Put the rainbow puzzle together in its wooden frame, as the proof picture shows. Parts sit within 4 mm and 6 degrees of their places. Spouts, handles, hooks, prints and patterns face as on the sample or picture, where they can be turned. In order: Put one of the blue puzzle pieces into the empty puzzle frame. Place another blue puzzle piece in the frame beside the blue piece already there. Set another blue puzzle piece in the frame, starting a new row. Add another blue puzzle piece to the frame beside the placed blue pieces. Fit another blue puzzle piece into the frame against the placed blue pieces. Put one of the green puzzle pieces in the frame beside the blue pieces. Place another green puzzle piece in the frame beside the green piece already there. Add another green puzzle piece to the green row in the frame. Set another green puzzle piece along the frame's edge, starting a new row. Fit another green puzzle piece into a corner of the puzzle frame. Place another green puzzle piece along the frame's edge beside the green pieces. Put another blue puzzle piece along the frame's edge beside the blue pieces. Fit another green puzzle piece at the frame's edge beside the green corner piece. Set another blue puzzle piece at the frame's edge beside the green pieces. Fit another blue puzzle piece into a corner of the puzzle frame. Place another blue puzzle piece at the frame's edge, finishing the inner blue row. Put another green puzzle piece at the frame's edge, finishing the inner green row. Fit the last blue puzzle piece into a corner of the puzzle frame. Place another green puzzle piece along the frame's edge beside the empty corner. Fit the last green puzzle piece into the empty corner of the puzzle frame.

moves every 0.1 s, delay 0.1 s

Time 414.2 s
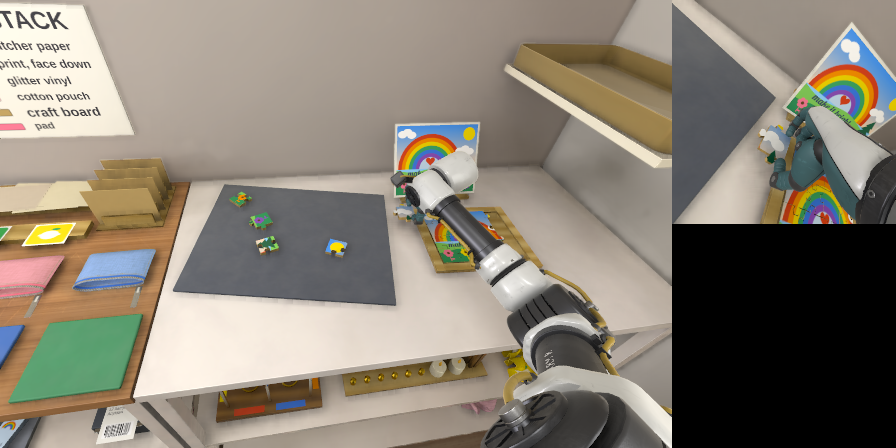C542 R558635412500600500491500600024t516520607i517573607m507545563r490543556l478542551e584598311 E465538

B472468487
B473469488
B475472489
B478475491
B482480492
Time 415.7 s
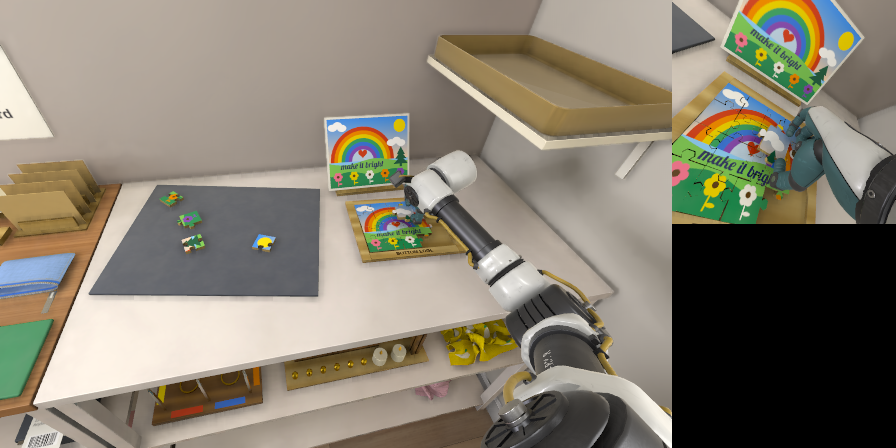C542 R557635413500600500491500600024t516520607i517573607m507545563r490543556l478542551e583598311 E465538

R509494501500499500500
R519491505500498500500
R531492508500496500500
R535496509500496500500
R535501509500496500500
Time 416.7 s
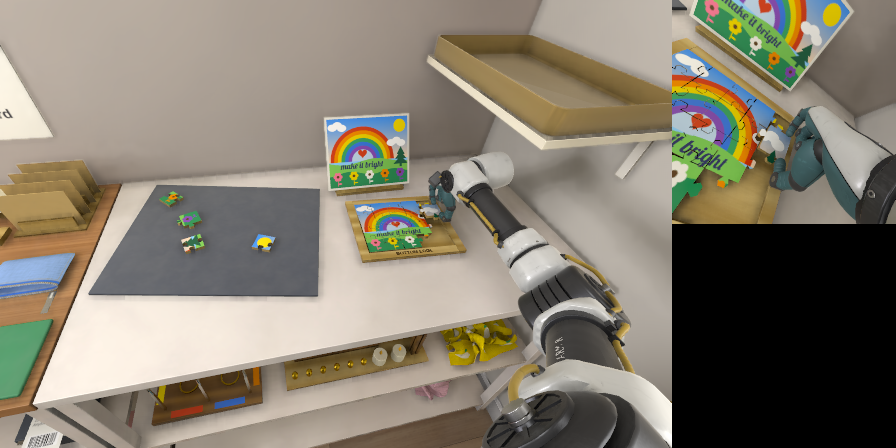C542 R576638419500600500482500598024t516520607i517573607m507545563r490543556l478542551e586591314 E465538

hold
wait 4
R499498497
hold
hold
hold
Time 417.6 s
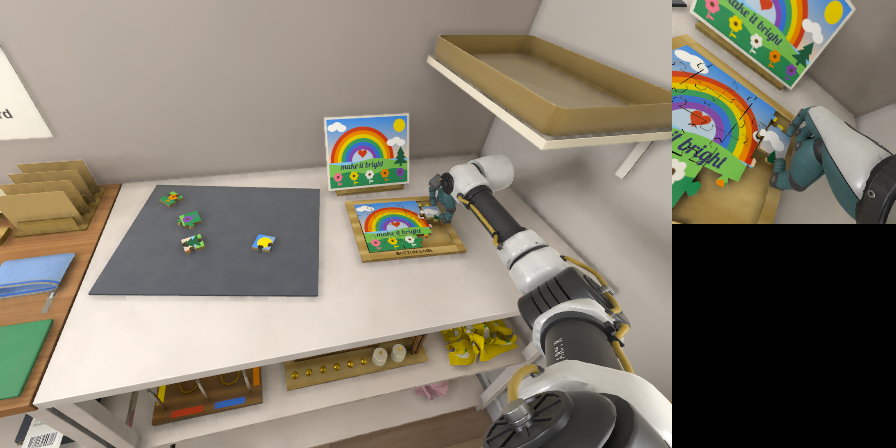C542 R576639419500600500482500598024t516520607i517573607m507545563r490543556l478542551e586592314 E465538

hold
R500499499499499502500
R500500499499497505500
R500501499
R500501498500499502500
R499501498
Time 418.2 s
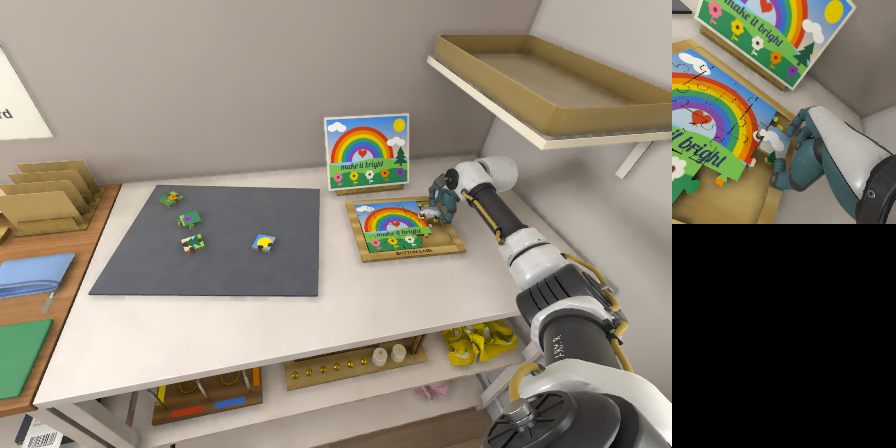C542 R576640419495600499480500598024t516520607i517573607m507545563r490543556l478542551e585591315 E465538

R499501498
R499501498
R499502498
R499502498
R499502498
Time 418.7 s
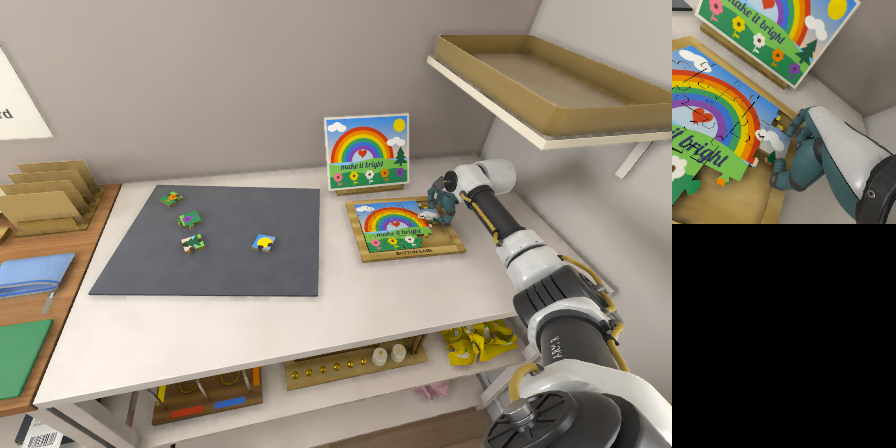C542 R576642419495600499480500598024t516520607i517573607m507545563r490543556l478542551e584592315 E465538

Rt501513495i501488497
R500499498
hold
hold
Rt501509497i502491497
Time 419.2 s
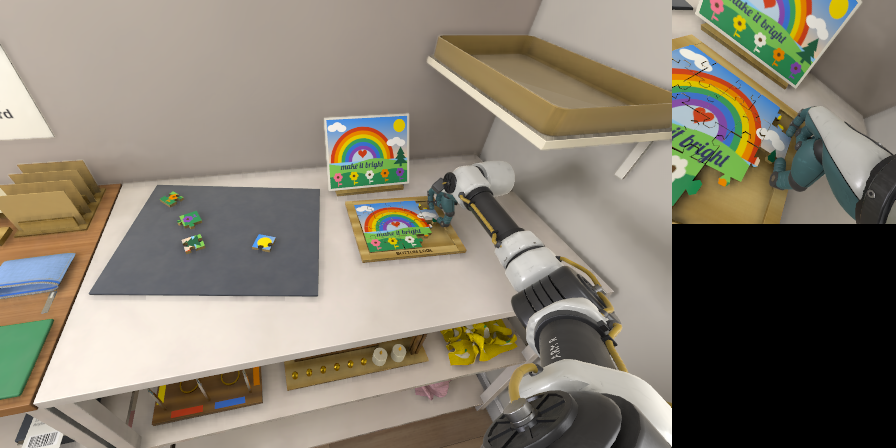C542 R576642419495600499479500598023t517521607i516574608m507545563r490543556l478542551e584593315 E465538

Rt500503499i500497499
R500498498t500499500i500501500
Rt498497500i499503500
R500498498t499496500i499504500
hold
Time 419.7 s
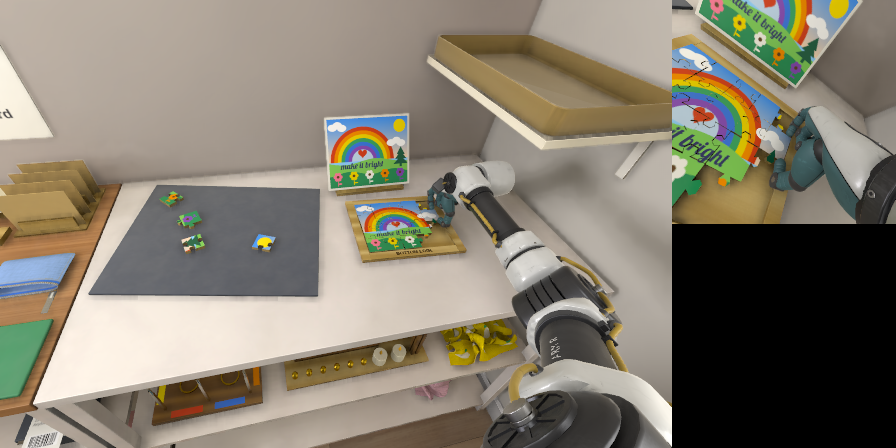C542 R576642419495600499480500598026t516519607i516575608m507545563r490543556l478542551e584592315 E465538

Rm500499505r500499502l500499501
R499494498t500498501i500501500m500499506r500498506l501498505
R499489498500500499500t500499500m500500506r500498504l500499504
R495483497501500498500m500500506r500499507l500499503
R487478496501499497500m500499505r500499505l501498503
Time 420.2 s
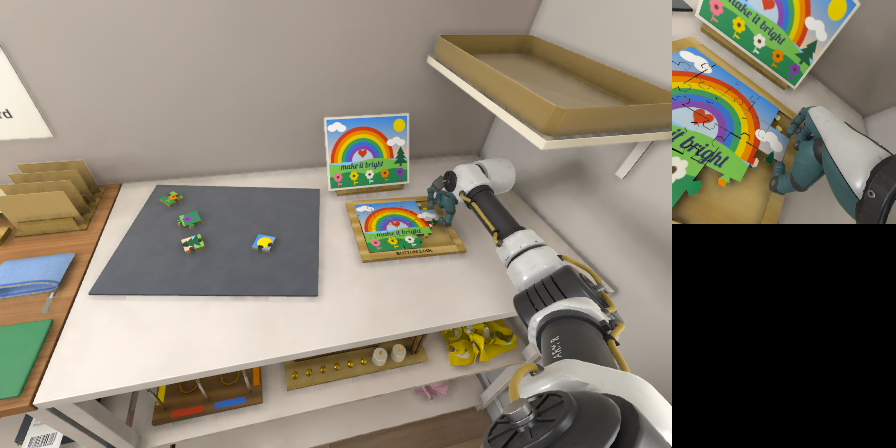C542 R576640419496600499480500598030t516516607i516578608m507545569r490541560l478540555e584592315 E465538

R475478493501498497500m500499504r500499505l501498503
R462482490500498498500r500500502
R449488487500497498500m500500501r500500501
R441494485500496499500l500501501
R434497485500496500500
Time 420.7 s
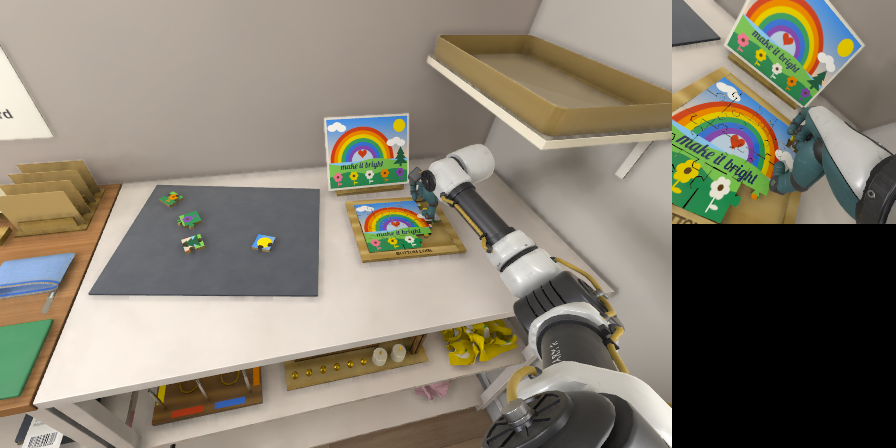C542 R559633415500600500476500597030t516516607i516578608m507544574r490540566l479538558e585594314 E465538

R432498484500496500500
R430498484500495500500l500500501
R429498483500495500500l500500501
R430498484500496500500
R429498483500496500500
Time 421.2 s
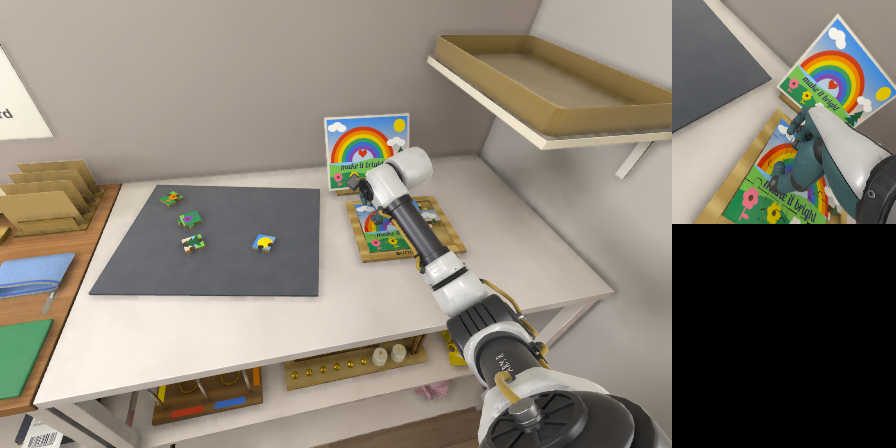C542 R526632407500600500469500595030t516516607i516578608m507544574r490540566l478539559e565609314 E465538

R429498483500495500500
R430498483500495500500
R431499484500496500500
R429499484500496500500
R430498484500495500500
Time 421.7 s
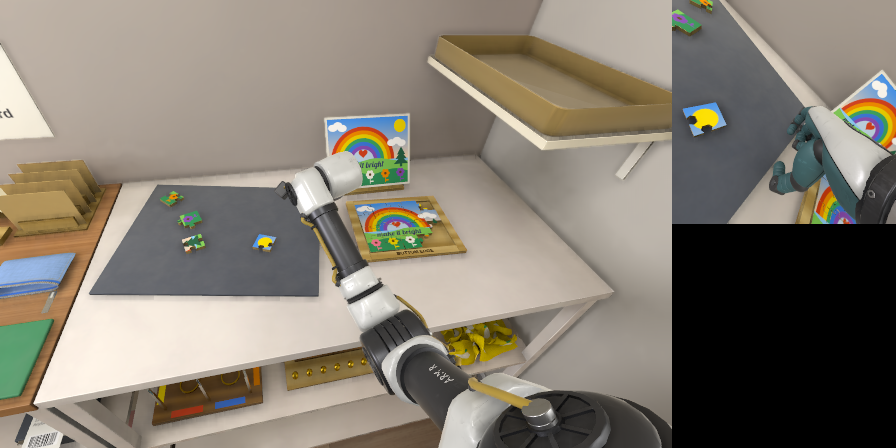C542 R491633400500600500462500593030t516516607i516578608m507544574r490540566l478539559e532617311 E465538

R429498483500495500500
R430498483500495500500
R430498483500496500500
R431499484500496501500
R431500484500496501500
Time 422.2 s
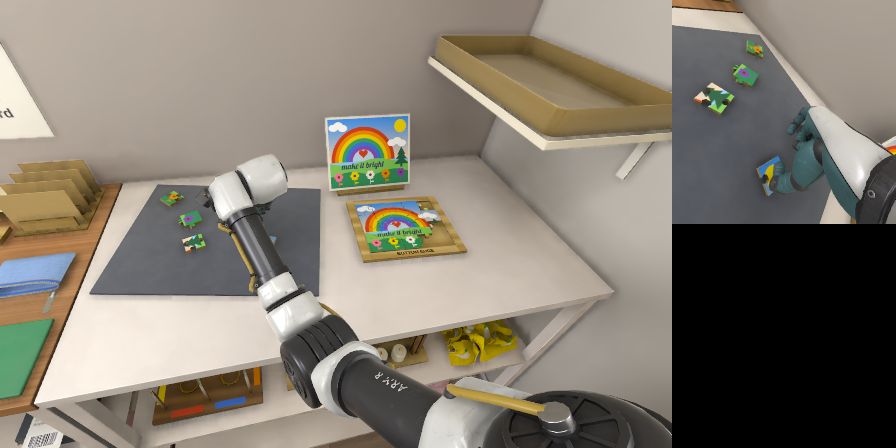C542 R453632391500600500455501589030t516516607i516578608m507544574r490540566l478539559e499610303 E465538

R436502485501496500500
R445504486501496500500
R459509489
R474512493
R486510496500499501500
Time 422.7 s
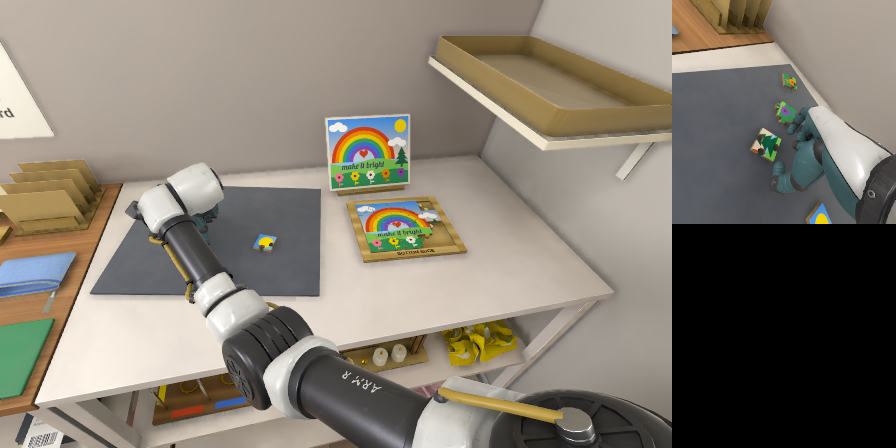C542 R430636386501600500450500587030t516516607i516578608m507544574r490540566l478539559e488601301 E465538

R494505497
hold
hold
R501498499
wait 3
R501498500
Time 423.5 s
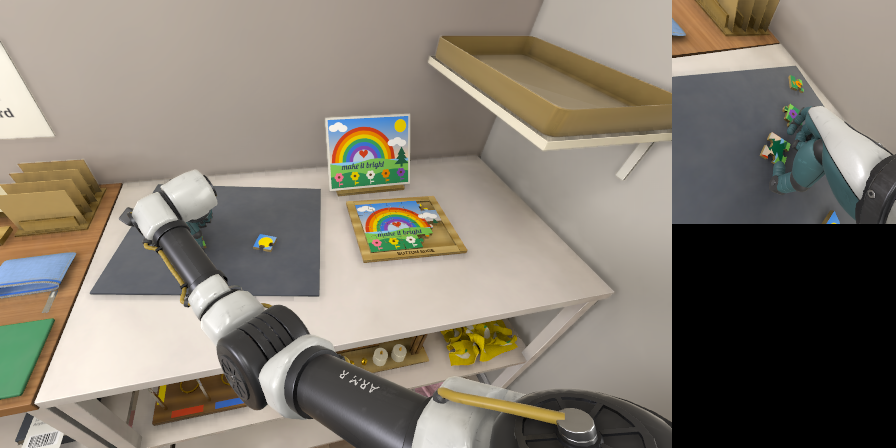C542 R428638385500600500449500586030t516516607i516578608m507544574r490540566l478539559e486600300 E465538

hold
hold
hold
R500504498
R500510497
R500512497
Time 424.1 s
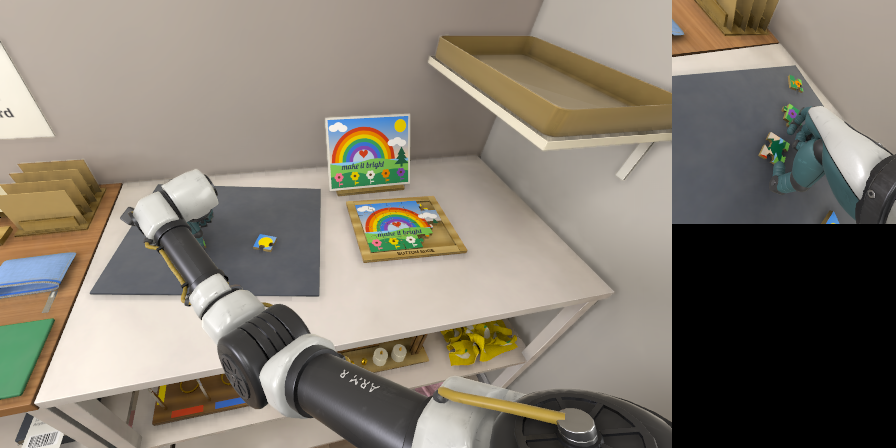C542 R428638386500600500449500586030t516516607i516578608m507544574r490540566l478539559e486600300 E465538

R500508498
hold
hold
R500498499
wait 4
R499498498
hold
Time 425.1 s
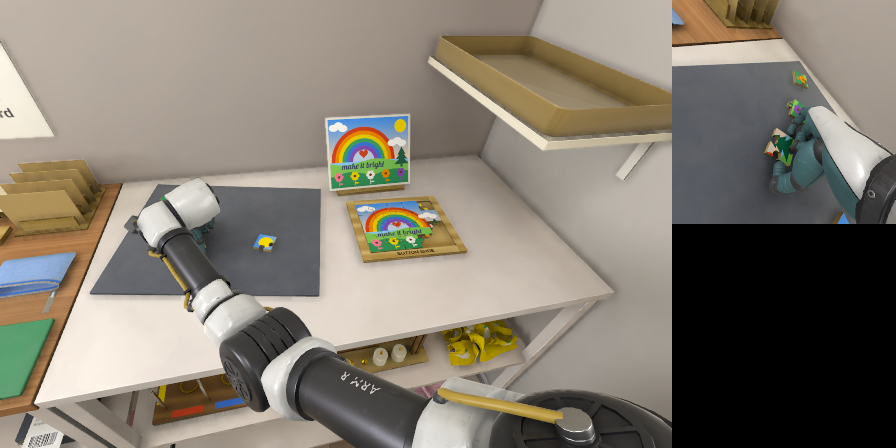C542 R428643385500600500449500586030t516516607i516578608m507544574r490540566l478539559e487601300 E465538

hold
hold
Rt501505500i501494500
Rt501512499i501488500
hold
Rt500501499i500499499
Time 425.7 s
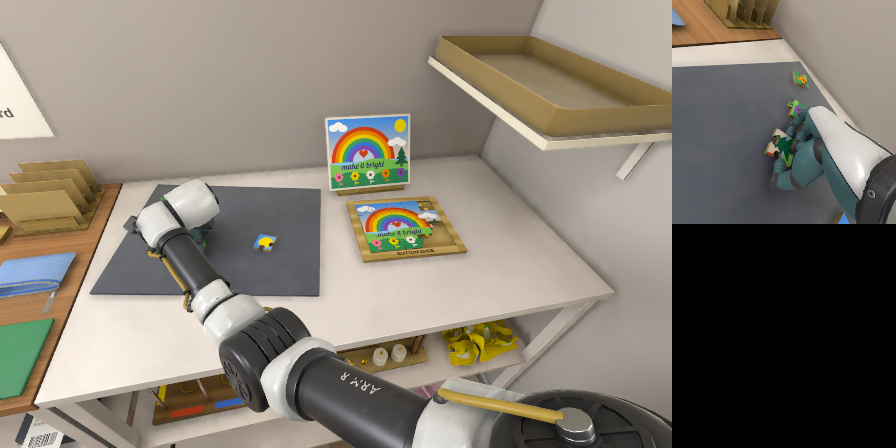C542 R428643385500600500449500586023t516520607i516573608m507544574r490540566l478539559e487601300 E465538

Rt500505498i501495497m500500497r500500497l501501498
Rt501510497i502490495
Rm500500497r500500497l501500497
Rt501513497i502487496m500500497r500500497l500500498
Rm500500497r500500497l500500498
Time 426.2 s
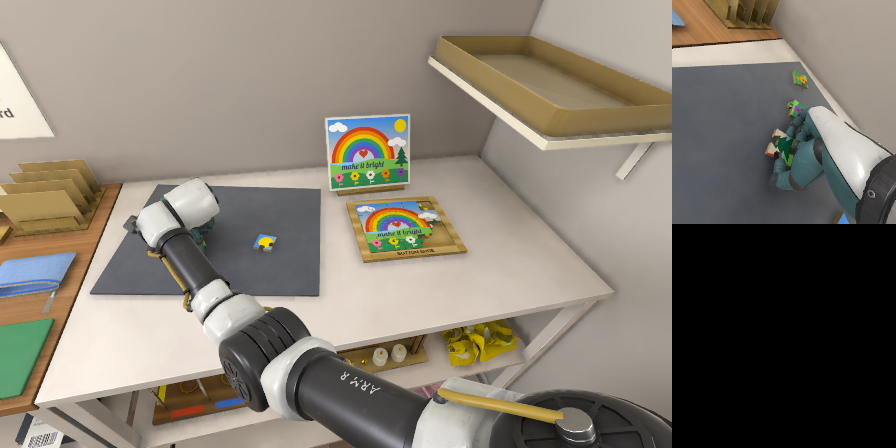C542 R428642385500600500449500586023t517520607i517573608m507544570r490540562l479539557e487601300 E465538

Rm500500497r500500497l500500498
Rt501513496m500500497r500500497l501501498
hold
R500497499m500500497r500501497l500501498
R500494499
R502487499
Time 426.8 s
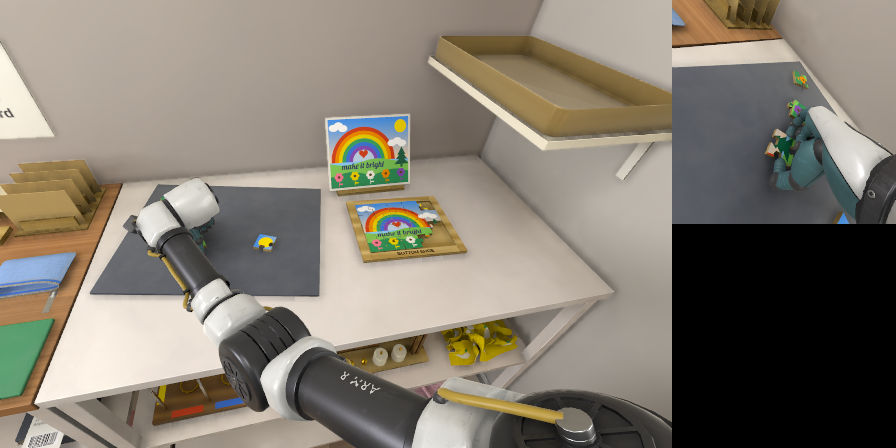C542 R428642385500600500449500586023t517520607i517573608m507544565r491541558l479541553e487601300 E465538

R505480499501502500500m500501498r499501499l500501498
R515477500501506500500
R529479502500511499500
R544484505500516499500r500501499
R554490507500520500500
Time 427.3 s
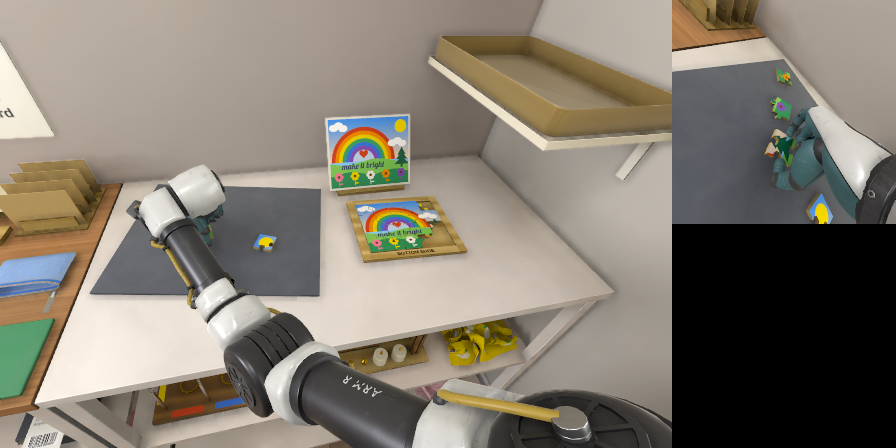C542 R438633387500600500461500592024t517520607i517573608m507545563r490542556l478542551e490605299 E465538

R562495508500523500500
R566497508500525500500
R568498509500526499500
R570498509500527499500
R569498509500527499500
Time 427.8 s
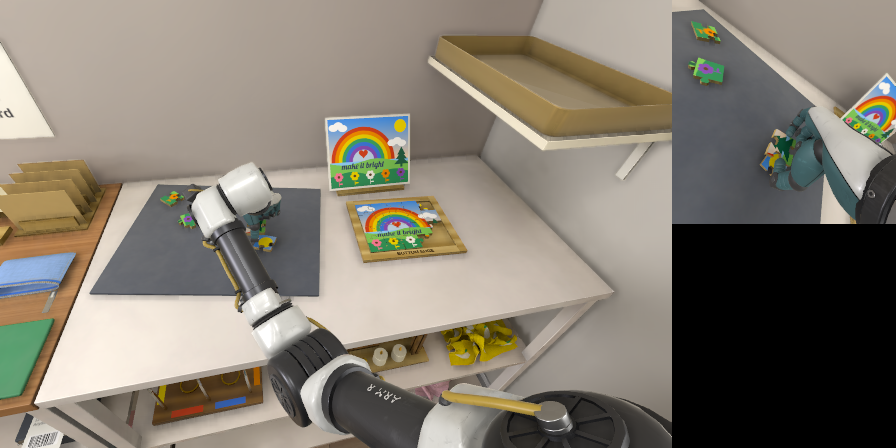C542 R470632392500600500502500600024t517520607i517573608m507545563r490542556l478542551e503614300 E465538

R570498509500527500500
R570498509500527500500
R570498509500526499500
R570498508499526499500
R569498508500526500500
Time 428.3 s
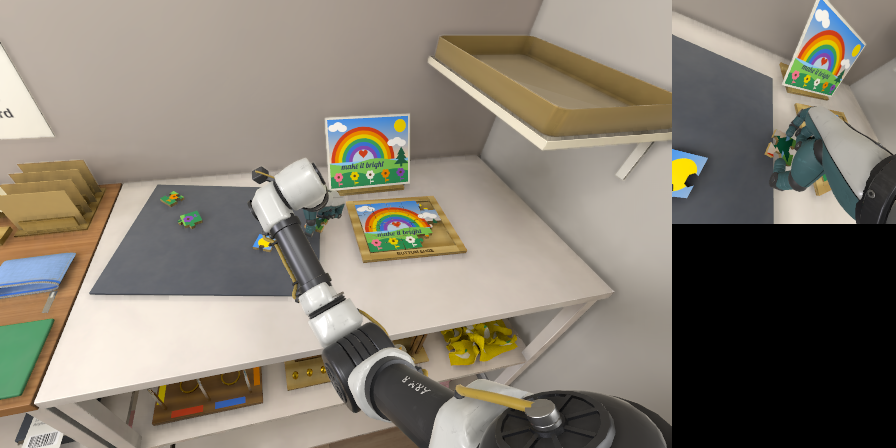C542 R502633396500600500542500591024t517520607i517573608m507545563r490542556l478542551e518618305 E465538

R570498509500527500500
R570498509500527499500
R570497509500527499500
R571498508500527499500
R570498508500526500500
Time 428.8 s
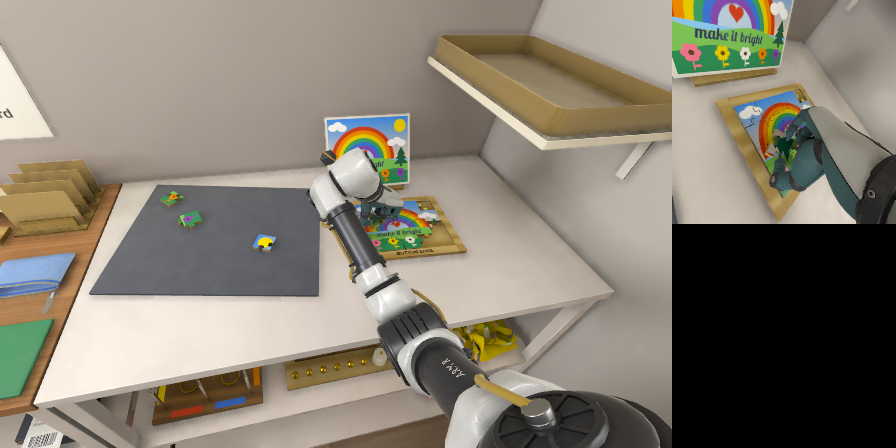C542 R536632401500600500578500562024t517520607i517573608m507545563r490542556l478542551e539615313 E465538

R569498508500526500500
R566500508500525499500
R559504507500522499500
R547509505500518499500
R533513503500513500500
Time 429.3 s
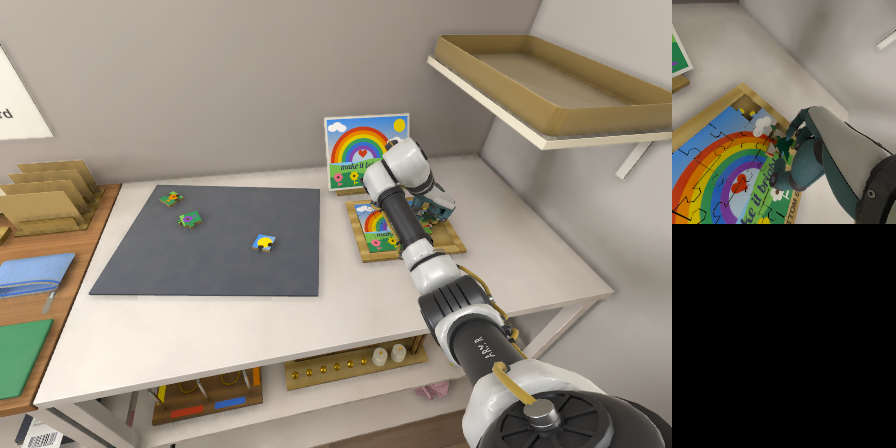C542 R568634406500600500597500525024t517520607i517573608m507545563r490542556l478542551e554606320 E465538

R517511501500507500500
R507505500
hold
hold
R499498498500500500500
R499500498498501503500
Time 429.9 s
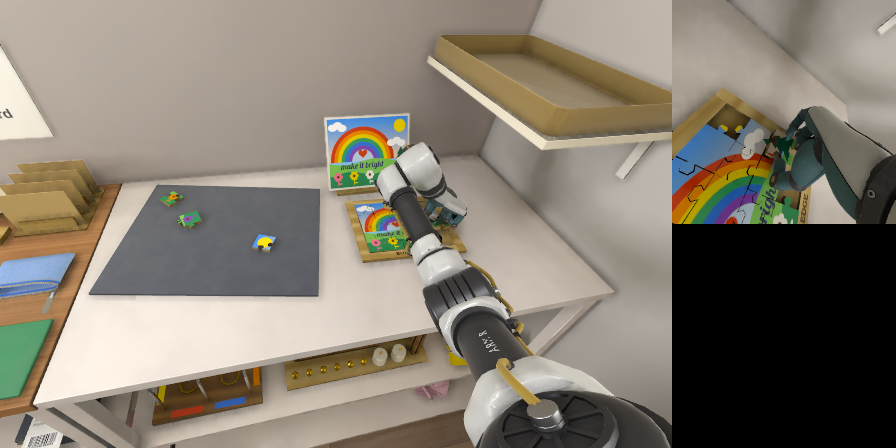C542 R575638407500600500599500516024t517520607i517573608m507545563r490542556l478542551e555603322 E465538

R500501498496501506500
R500501499496500506500
R500501499497500504500
R500501499
R500500498
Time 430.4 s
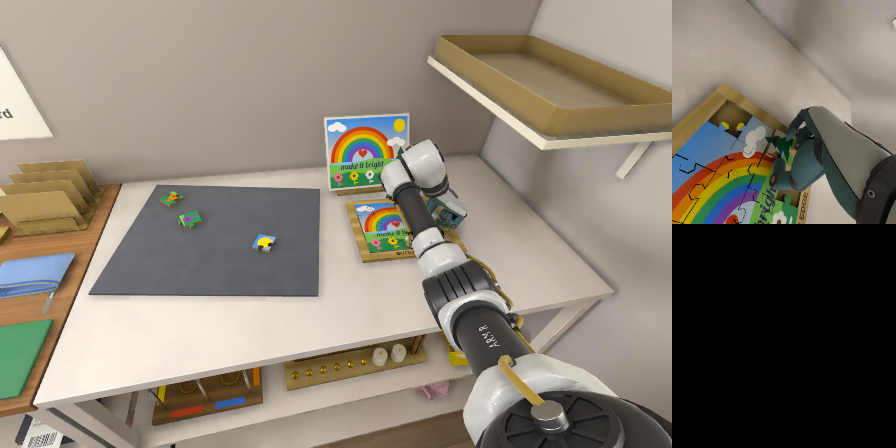C542 R574640407493600495598508515024t517520607i517573608m507545563r490542556l478542551e554600324 E465538

R500500498
R501499498
R501499498502500498500
R500499498505500496500
R499499498507500496500
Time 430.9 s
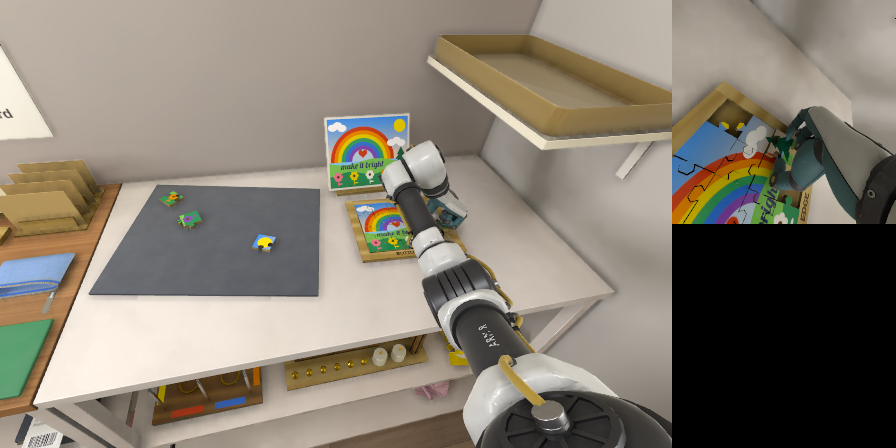C542 R575641407494600496599506515024t517520607i517573608m507545563r490542556l478542551e555602323 E465538

R499499498506500496500
R499499498504500497500
R499500498
hold
hold
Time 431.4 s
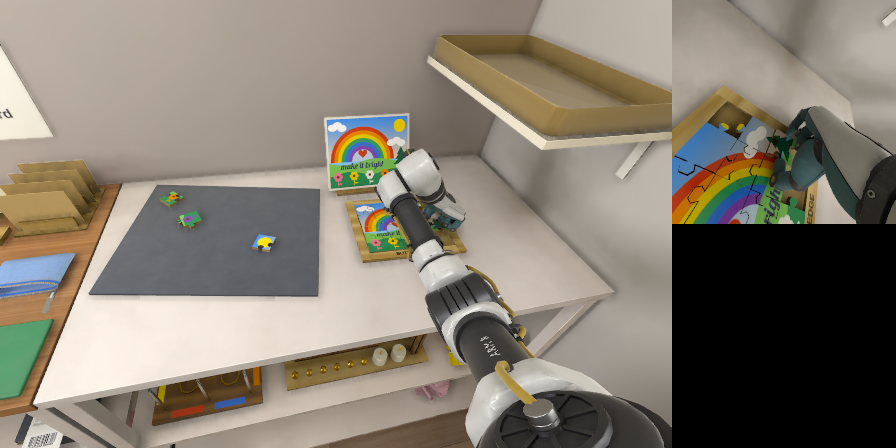C542 R575641407499600503599500516024t517520607i517573608m507545563r490542556l478542551e556605320 E465538

hold
Rt500510497i502490496r500501500
R500497499t500503499i501496499r500501500
Rt500499500i500501500r500499500
Rt499497500i499503500r500499500
Rt499496500i499504500
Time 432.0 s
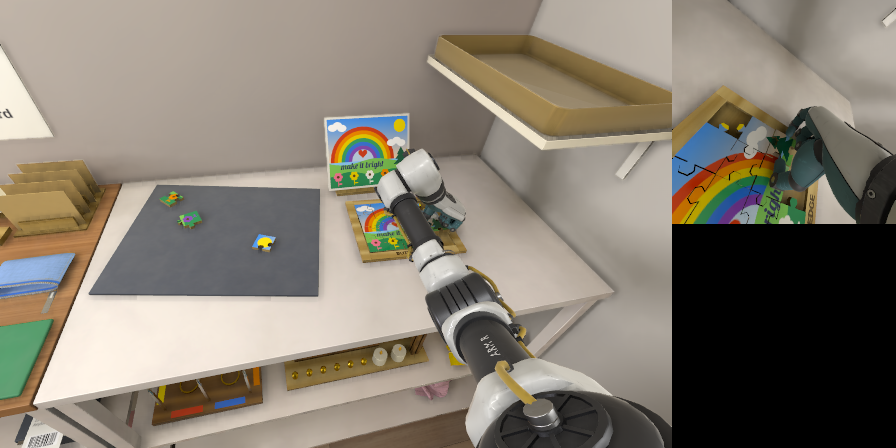C542 R575641407499600503599501516024t517520607i517573608m507545563r490542556l478542551e556604321 E465538

Ri499504500m500500501
Rt500499500i500502500m500499505r500498503l500499501
R499495498t500499500i500502499m500500506r500499506l501498505
R499489498499500500500m500500506r500499505l500498504
R494483497499496500500i500501500m500500506r500500503
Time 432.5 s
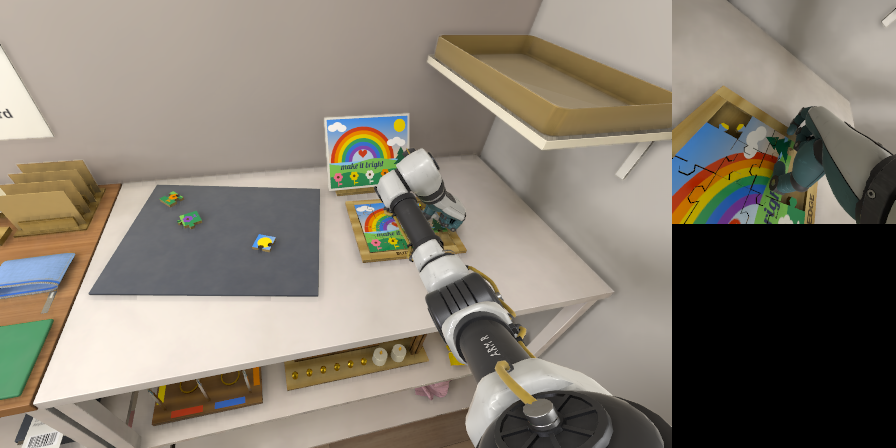C542 R574640407499600503599501516030t516516607i516578607m507544569r490540561l479540555e556604321 E465538

R485480496499489499500m500499505r500500502l501498503
R473482494499480499500r500500502l501499503
R463485493498473499500r500500502
R457490492499469499500m500500501r500500502
R454495492500466500500r500500502l500500501
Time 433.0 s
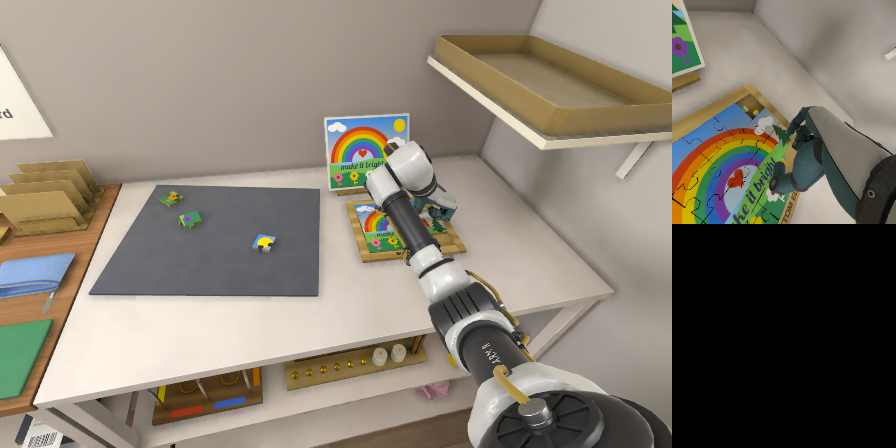C542 R563633405500600500590500543030t516516607i516578608m507543574r490540564l479538558e558607318 E465538

R454497491500465500500r500500502l500500501
R453498491500465500500
R453498491500465501500l500501501
R453498491500465501500
R453498491500465501500
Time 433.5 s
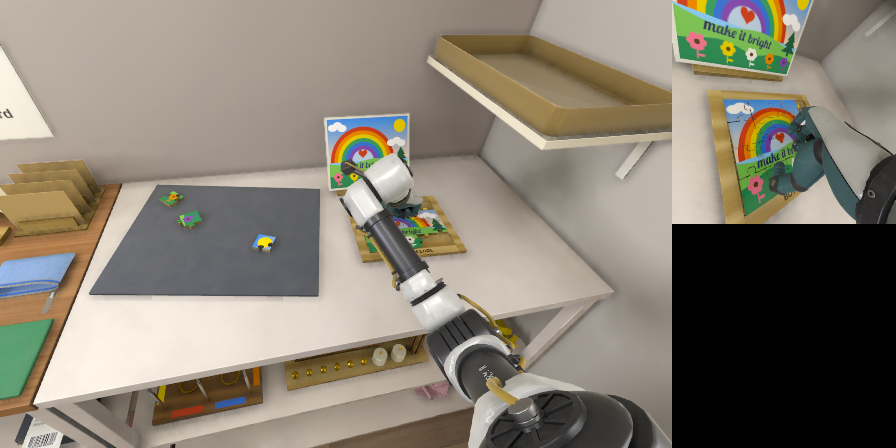C542 R540633401500600500550500587030t516516607i516578608m507543574r490540566l479539559e557614311 E465538

R452499491500465500500
R453498492500465500500
R453498492500465500500
R453498491500465501500
R453498491500465501500
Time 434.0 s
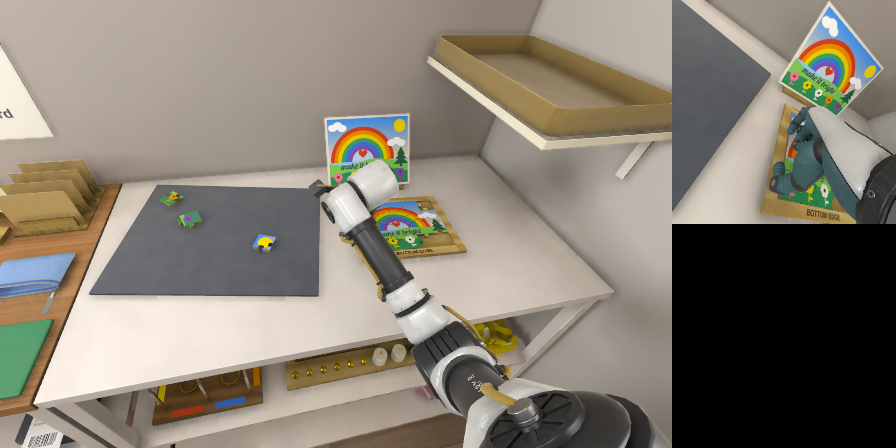C542 R517633397501600500492500600030t516516607i516578608m507543574r490540566l479539559e552618308 E465538

R454498491500465501500
R453498491500465500500
R453498491500465500500
R453498492500466500500
R453499491500465501500
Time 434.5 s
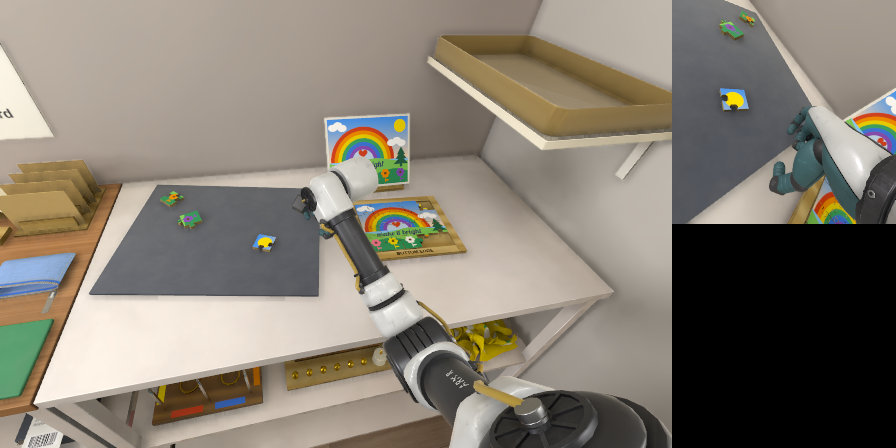C542 R494633393501600500437500578030t516516607i516578608m507543574r490540566l479539559e541618309 E465538

R453499491500465501500
R456501491500466500500
R459504492500469500500
R467508493500475500500
R475511495500482501500
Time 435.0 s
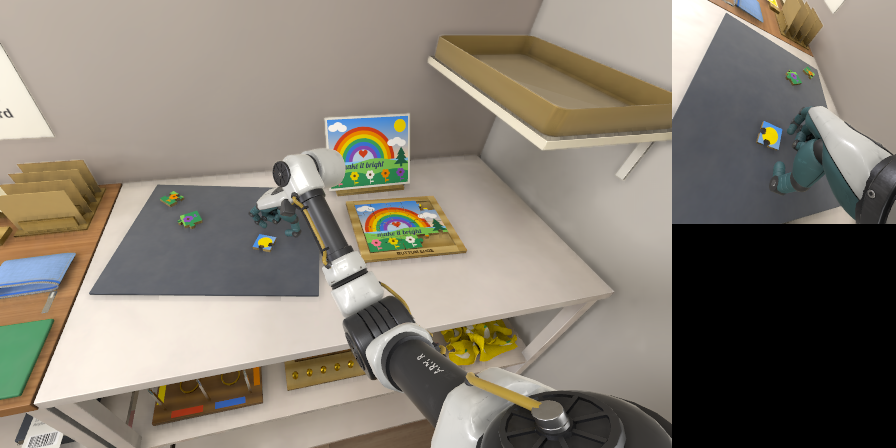C542 R472635389500600500405501533030t516516607i516578608m507543574r490540566l479539559e525612314 E465538

R485510496501489500500
R494505497501495500500
hold
hold
R500498499
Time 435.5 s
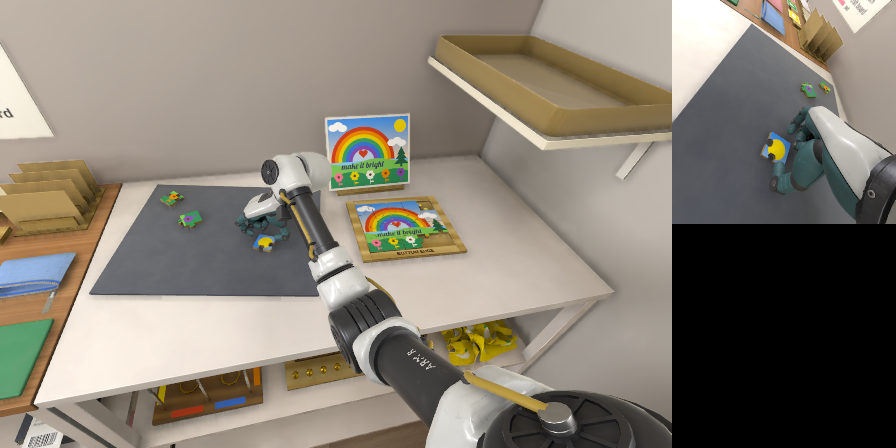C542 R467638388500600500402500519030t516516607i516578608m507543574r490540566l479539559e520610315 E465538

R500499499
R500504499
R500509499
R500510499
R500507499
R500503499
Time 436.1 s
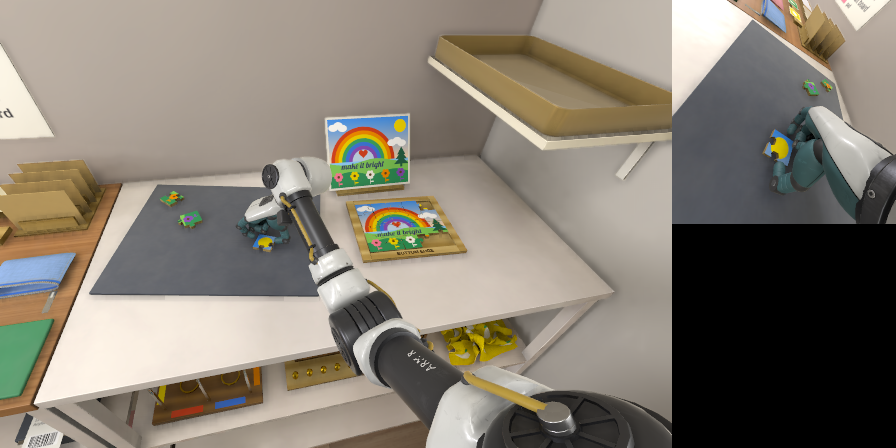C542 R467642389500600500402500520030t516516607i516578608m507543574r490540566l479539559e520610314 E465538

hold
hold
hold
Rt501512500i501488500
hold
Ri501489500
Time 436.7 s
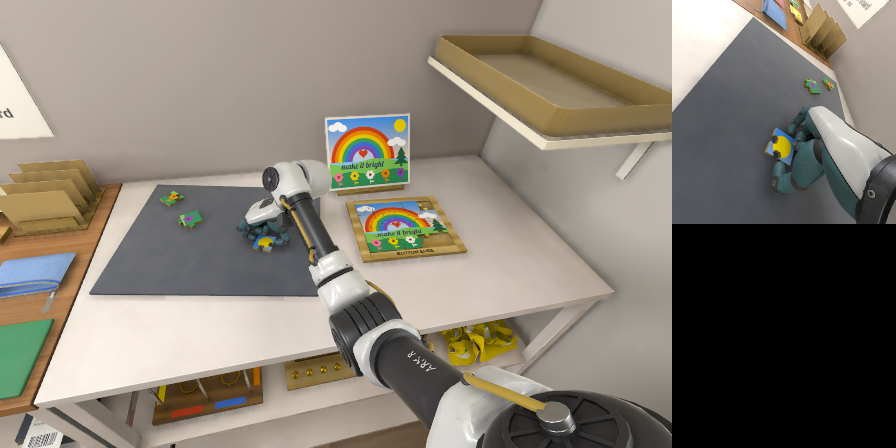C542 R467643389500600500402500520028t516517607i516576608m507543574r490540566l479539559e520611314 E465538

Rt500499499i500498498
Rt500504497i501493496m500500497r500500498l500500498
Rt501509496i502489494r500500497
Rt501511497m500500497l501500497
Rt501513497i502488496m500500497r500500497
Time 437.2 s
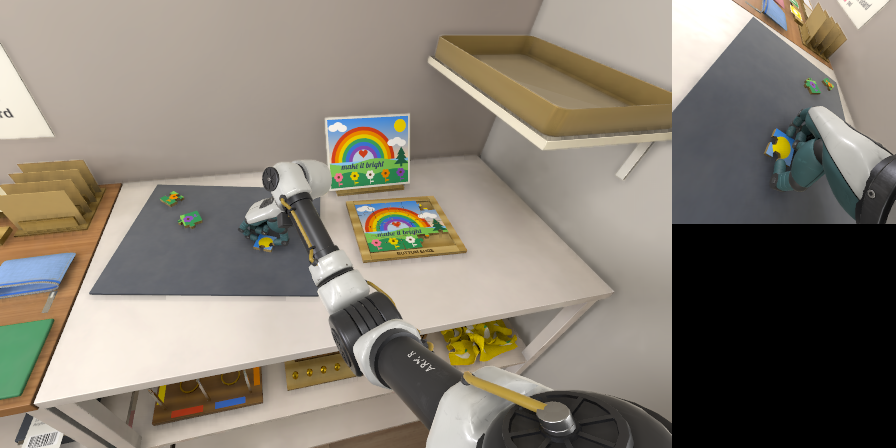C542 R467643389500600500402500520023t516519607i517572607m507544572r490540564l479539558e520610314 E465538

Rm500500497r500500497l501501498
Rt501513496m500500497l501500498
Rm500500497r500500497l500500498
hold
R500495498m500500497r499500497l500500498
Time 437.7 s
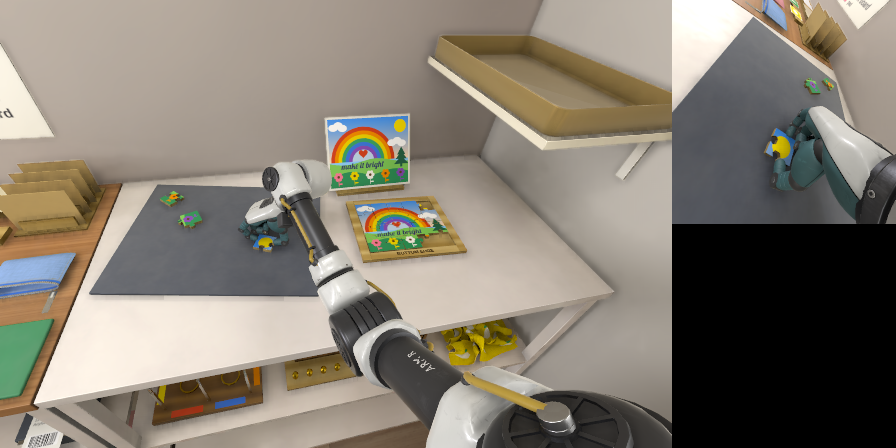C542 R467643389500600500402500520023t517520607i517572608m507544567r491540560l479540554e520610314 E465538

R501490499
R505481501500502500500m500500497r500501498l500501498
R512475504500505500500
R528476509500509500500
R543482515500514500500m500501499r499501499l500501499
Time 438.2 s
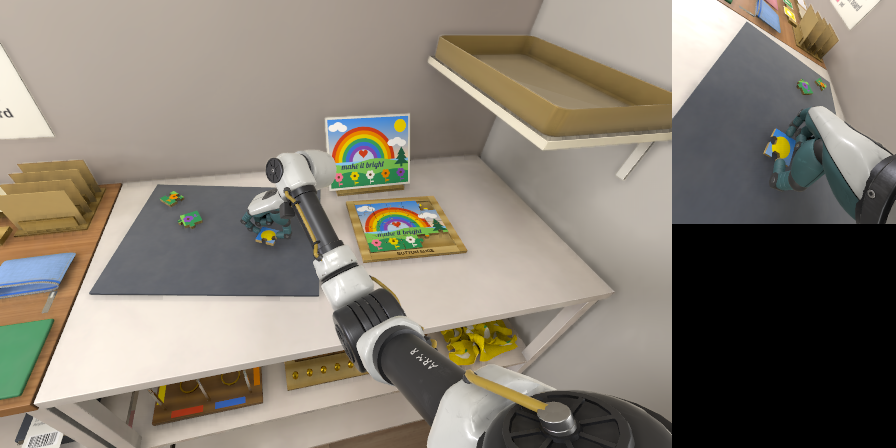C542 R472635391500600500403500526023t517520607i517572608m507544563r491541557l479541552e524610316 E465538

R556490520500518500500
R560495522500520500500
R562498522500520500500t500512496r500502499
R561498522500520500500
R561498522500520500500
